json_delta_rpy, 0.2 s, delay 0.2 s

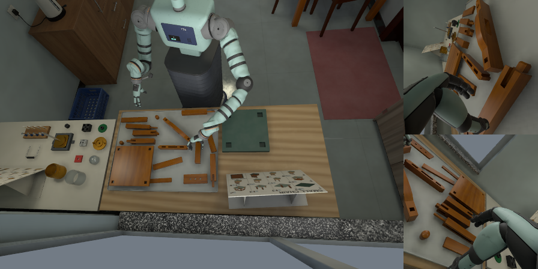R 427 -169 966, 0 0 -100, 100 0 0, 81, tips 13 -10 103, 18 89 104, 3 90 105. L 600 228 856, 40 12 -91, -29 96 0, 50, tips 12 -8 104, 18 -70 105, 3 -71 106. Base. Camera 909 510 2007, -32 -22 -92, -31 94 -12

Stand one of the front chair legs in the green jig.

{}
